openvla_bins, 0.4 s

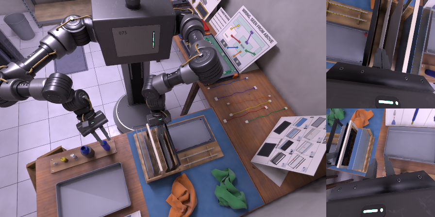R -254 137 736, 36 81 47, -76 55 -36, 22. L -11 130 881, 10 85 52, -94 25 -22, 0. Base. Camera 977, 8 -47 -88

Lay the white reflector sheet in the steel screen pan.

128 128 128 128 128 128 50 133 97 77 128 128 128 1 128 128 128
